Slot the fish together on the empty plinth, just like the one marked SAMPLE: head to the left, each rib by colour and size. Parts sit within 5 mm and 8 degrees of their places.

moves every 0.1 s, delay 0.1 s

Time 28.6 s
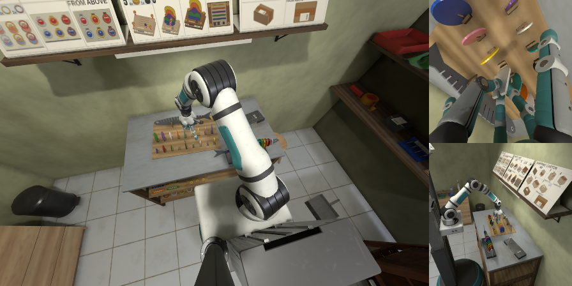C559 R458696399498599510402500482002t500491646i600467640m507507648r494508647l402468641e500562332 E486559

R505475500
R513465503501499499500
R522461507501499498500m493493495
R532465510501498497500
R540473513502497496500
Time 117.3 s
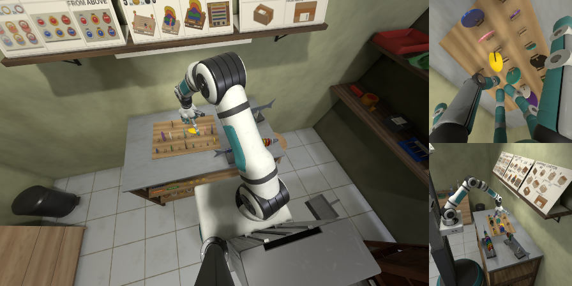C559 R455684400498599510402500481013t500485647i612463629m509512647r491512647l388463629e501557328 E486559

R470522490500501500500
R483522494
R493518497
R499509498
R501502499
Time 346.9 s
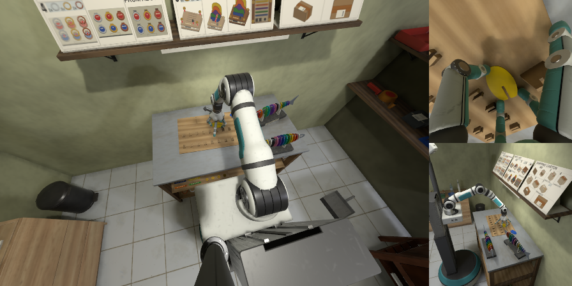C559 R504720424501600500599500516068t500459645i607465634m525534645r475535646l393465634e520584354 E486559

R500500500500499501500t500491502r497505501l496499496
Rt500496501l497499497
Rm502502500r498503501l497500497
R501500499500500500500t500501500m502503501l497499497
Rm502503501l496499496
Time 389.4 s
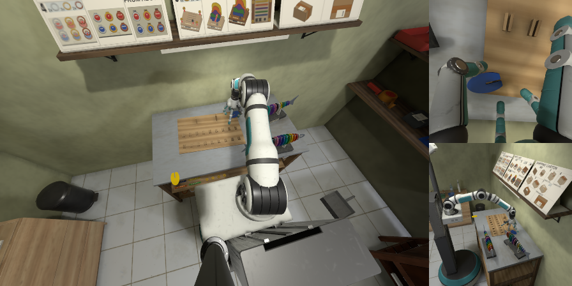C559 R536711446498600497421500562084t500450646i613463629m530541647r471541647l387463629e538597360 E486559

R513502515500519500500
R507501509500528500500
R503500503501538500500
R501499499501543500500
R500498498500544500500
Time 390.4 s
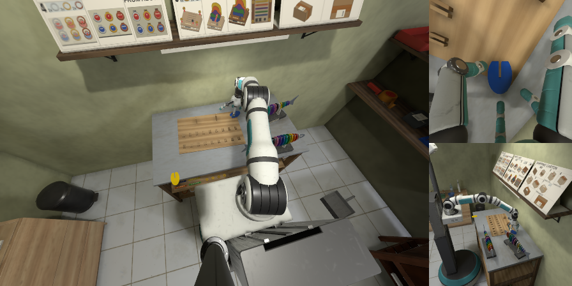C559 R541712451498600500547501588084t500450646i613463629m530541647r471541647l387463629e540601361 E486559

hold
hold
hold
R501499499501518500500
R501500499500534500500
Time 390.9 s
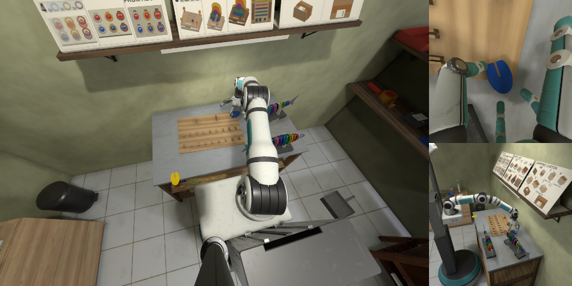C559 R541712451498600501562501578084t500450646i613463629m530541647r471541647l387463629e540600361 E486559

R500506498500525500500
R500512498
R500512499
R500508499
R500504499500500500500
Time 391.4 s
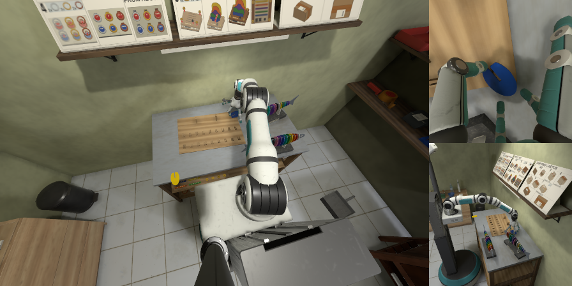C559 R541717451498600502582500557084t500450646i613463629m530541647r471541647l387463629e540604361 E486559

hold
hold
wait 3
R503501500501500499500
R505504500502500498500
R503505499
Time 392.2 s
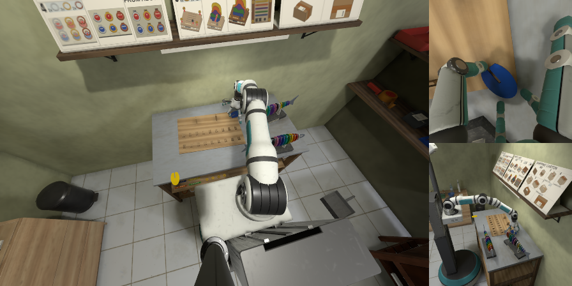C559 R542718452499600503582499557084t500450646i613463629m530541647r471541647l387463629e540604361 E486559

R501504499
R500503500
R500502499
hold
Rt500500501
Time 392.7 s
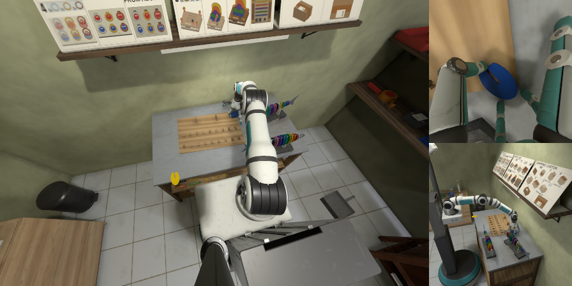C559 R542720452500600503582499557084t500450646i613463629m530541647r471541647l387463629e540606362 E486559

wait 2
Rt500503500m498497500r502497500
Rt500501500m500499500r500499500
Rt500505499i498500502m498497499r502496499l501500501
Rt500509499i495502505m496495499r504494499l504501504
Rt500510498i494502505m495494498r505493498l507502506
Rt500509499i493502506m495494499r505494499l507502506
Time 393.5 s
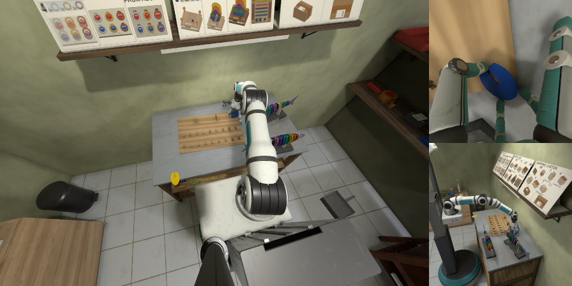C559 R542720452500600503582499557074t500455646i610464631m527537646r474536646l389464631e540606362 E486559

Rt500498501i504499496m501501501r499502501l497499497
hold
Rt500494502m501503501r498504501
Rt500494502m500501501
Rr500501500
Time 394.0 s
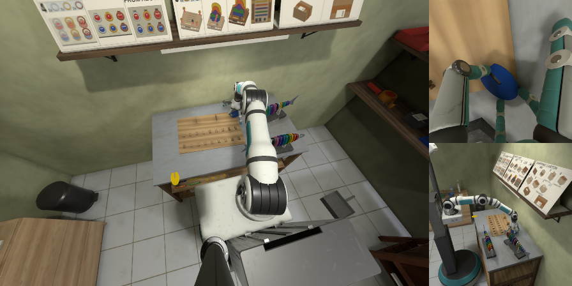C559 R542720452500600503582498557072t500458646i612464629m526536647r474536647l388463630e540606362 E486559

Rt500494502
Rm500500499r500499500
hold
Rt500495501
hold
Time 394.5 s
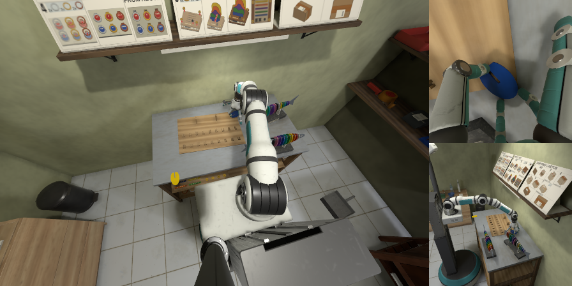C559 R542719452500600503582498557074t500455647i613464629m526537646r473536647l387463629e540606362 E486559

hold
hold
Rt500495500
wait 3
Rt500497501
Rt500498501
hold
hold
R499501498500497499500t500498501
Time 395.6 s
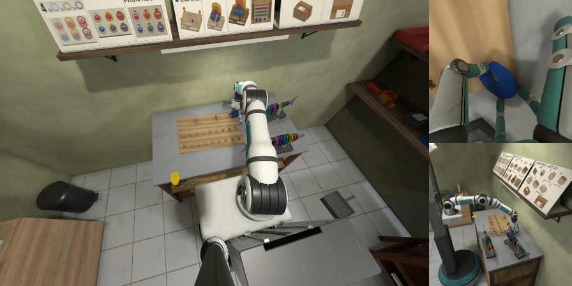C559 R542719452500600503582499557075t500454646i613464629m526537646r473536647l387463629e540606362 E486559

R498501497500494499500t500499501
R497501496500491500500
R497501495500488500500
R497501495500484499500
R496501495501481499500
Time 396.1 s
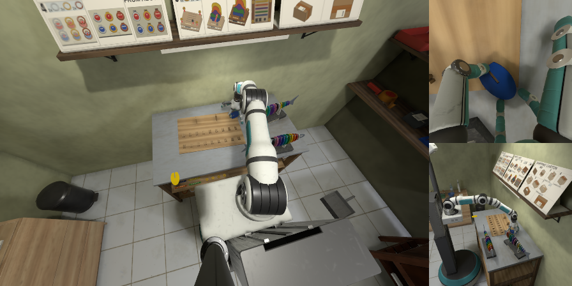C559 R541719451500600503570498572074t500455647i613464629m526537646r473536647l387463629e540604361 E486559

R495501493501481500500
R495501491500481500500
R495501491500481500500t500498501
R495501491500480500500
R496501489500480499500
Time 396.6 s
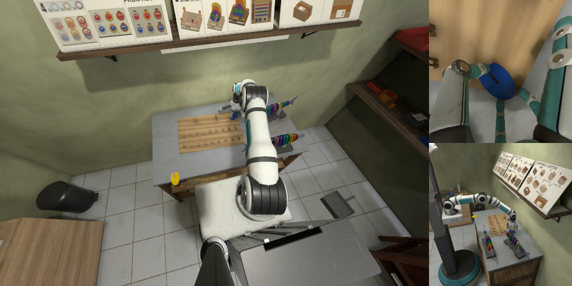C559 R538719448498600503540498592074t500455647i613464629m526537646r473536647l387463629e539600361 E486559

R497501488500481499500t500498500
R497501488500481500500
R497501488500482500500
R499501492500489500500
R500501496500496500500
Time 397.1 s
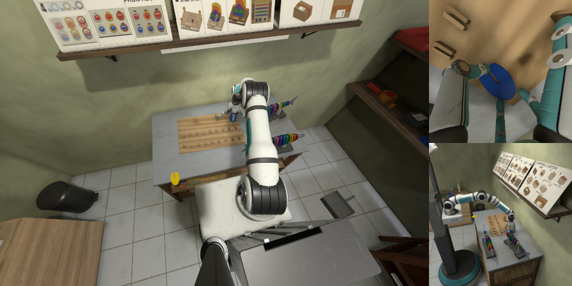C559 R536719443498600502510498600073t500455646i613464629m526537646r473536647l387463629e538595360 E486559

hold
hold
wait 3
R500501493501492500500
R500501488501484500500
R500501487500481500500t500497501
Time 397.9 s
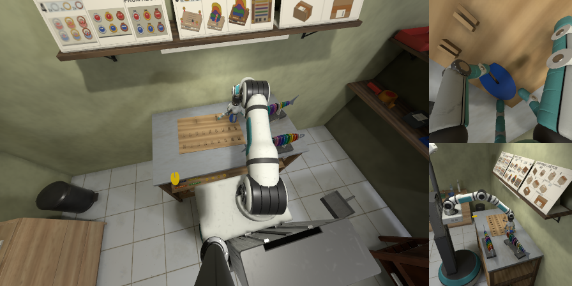C559 R536719440498600502497498600073t500456646i613464629m526537646r473536647l387463629e538593359 E486559

R501501488500481500500
R502501490500481500500
R502501491500481500500
R502501492500481501500
R502501493500480501500
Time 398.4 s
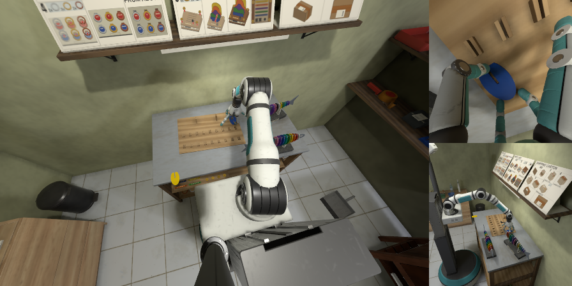C559 R537719436497600501462498592074t500455647i613464629m526537646r473536647l387463629e539590358 E486559

R502501495500480500500
R502501496501481500500
R501501496501481500500
R501501496500481500500
R501501497500480500500
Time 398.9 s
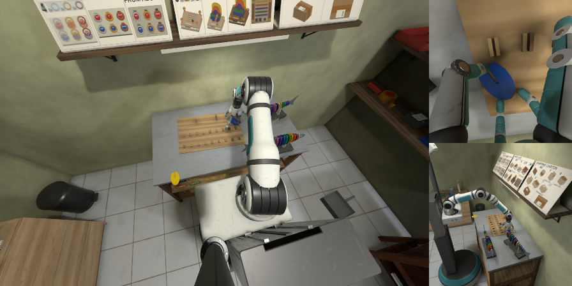C559 R537719434497600499431499573074t500454647i613464629m526537646r473536647l387463629e539589358 E486559

R502501497500480501500
R502501497500481501500
R501501498501481500500t500499500
R500501499501481500500
R498501499500481501500
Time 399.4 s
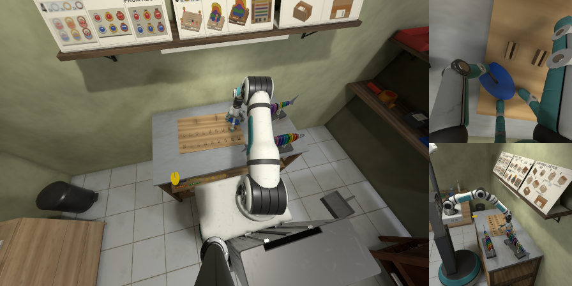C559 R538719433498600499410499543074t500454647i613464629m526537646r473536647l387463629e539589358 E486559

R497501499500481501500
R496501499500480500500r501501500
R495501499500480500500t500501500
R494501499500481501500
R493501498500481501500
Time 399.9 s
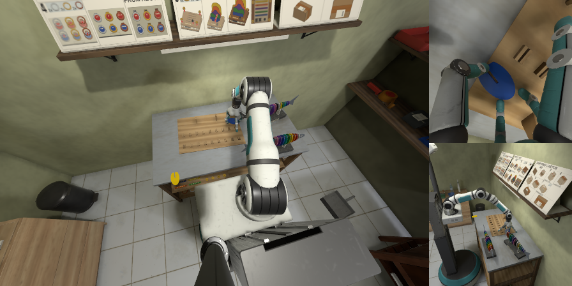C559 R536719433498600498400498508074t500454647i613464629m526537646r474536646l387463629e537589358 E486559

R492501498500481500500
R490501497500481500500t500501500
R490501496500480501500r499500500
R490501495500480501500t500502500
R490501495500481501500
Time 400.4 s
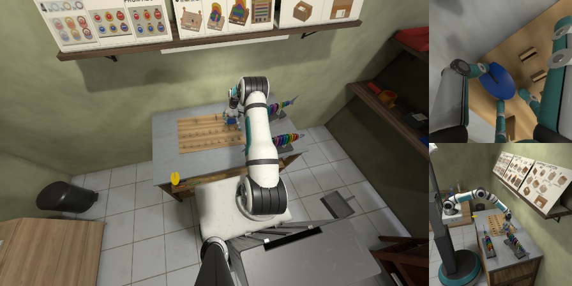C559 R531719432499600497404499472074t500454646i613464629m526537646r474536646l387463629e534589358 E486559

R490501494500481501500
R489501493499482500500
R488501492499491500500
R487501491500501501500
R487501491500510501500
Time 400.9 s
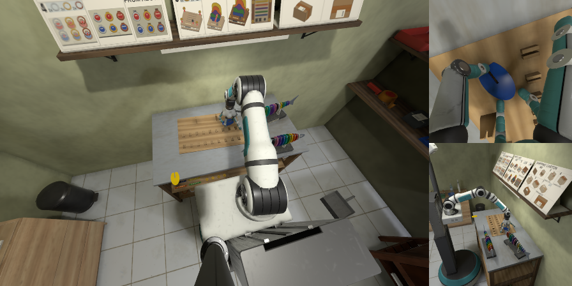C559 R525719429500600497412499453074t500455646i613464629m526537646r473536646l387463629e531587357 E486559

R487501492499515501500
R489501494499515501500
R492501495500512501500
R495501497500507501500
hold
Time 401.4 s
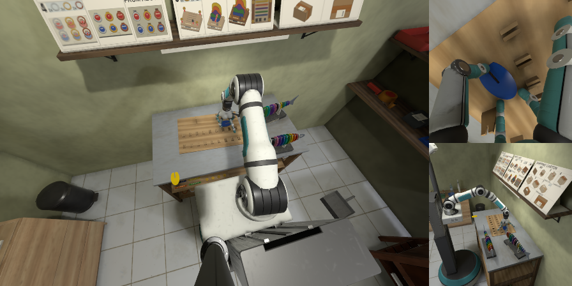C559 R520719427499600498404498474074t500455646i613464629m526537646r473536646l387463629e529585356 E486559

hold
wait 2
R496501497499501500500t500502501
R491501496499502500500
R485501495500503501500
R481501494500504501500
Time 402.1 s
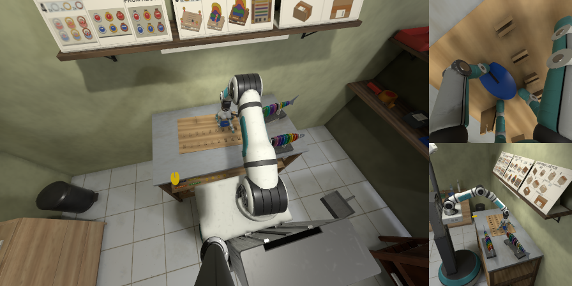C559 R517719427500600497403499476074t500455647i613464629m526537646r473536646l387463629e527585356 E486559

R476501493499504501500
R472501493499503501500
R469501492500502501500t500501499
R467501492
R465501492500501501500t500500499
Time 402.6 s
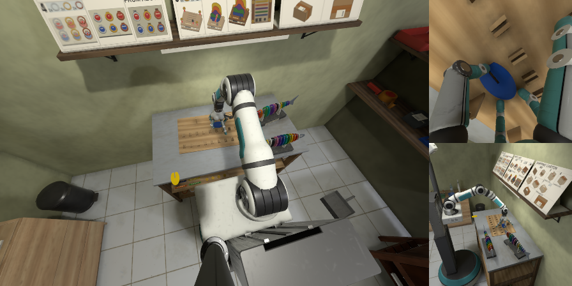C559 R502719423499600498402499481073t500456647i613464629m526537646r473536646l387463629e518585354 E486559

R465501492
R466501492499501501500
R466500493499502501500
R465500493500503501500
R465501493500503501500r500502501
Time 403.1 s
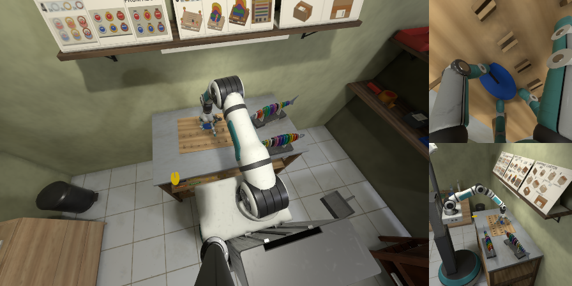C559 R484719420499600497401499484073t500455646i613464629m526537646r473535646l387463629e509587352 E486559

R465501493500503501500
R465500494500504501500t500500501
R465501495499504501500
R466501496499503500500
R468501496
